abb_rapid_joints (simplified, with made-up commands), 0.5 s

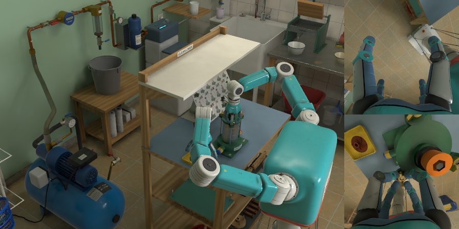R joints 110 73 -96 109 -68 81 37, 435 -271 214, 0 0 -100, -96 -29 0, 19, tips 0 -17 123, 16 0 123, 0 16 123, -16 0 123. L joints 105 59 -67 102 -66 102 -20, 417 179 312, 0 0 -100, 0 -100 0, 126, tips 0 73 123, 73 0 123, 0 -73 123, -73 0 123. Torso joints 397. Base. Camera -156 1532 1486, 39 -74 -55, -88 -47 0
T_ROB_R: MoveAbsJ [109.5,72.7,-95.8,109.3,-68.2,80.9,37.2], v10, fine, tool0;
T_ROB_R: g_MoveTo 19.2;
T_ROB_R: Set_thumb [0.0,-16.9,123.1];
T_ROB_R: Set_index [16.4,0.0,123.1];
T_ROB_R: Set_middle [0.0,15.6,122.9];
T_ROB_R: Set_ring [-15.9,0.0,123.2];
T_ROB_L: MoveAbsJ [105.2,59.0,-67.5,102.0,-65.6,101.7,-20.4], v10, fine, tool0;
T_ROB_L: g_MoveTo 126.1;
T_ROB_L: Set_thumb [0.0,72.7,123.1];
T_ROB_L: Set_index [72.8,0.0,123.1];
T_ROB_L: Set_middle [0.0,-72.8,123.1];
T_ROB_L: Set_ring [-72.8,0.0,123.1];
Set_torso [396.7];
Set_base [0.0,0.0,0.0];

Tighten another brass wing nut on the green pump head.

T_ROB_R: MoveAbsJ [112.9,75.2,-91.9,105.9,-64.2,88.7,29.5], v150, fine, tool0;
T_ROB_R: g_MoveTo 22.3;
T_ROB_R: Set_thumb [0.0,-18.0,123.6];
T_ROB_R: Set_index [17.4,0.0,123.4];
T_ROB_R: Set_middle [0.0,17.5,123.0];
T_ROB_R: Set_ring [-17.9,0.0,123.2];
T_ROB_L: MoveAbsJ [105.2,58.9,-67.5,102.0,-65.6,101.7,-20.4], v10, fine, tool0;
Set_base [-0.2,-0.1,0.0];
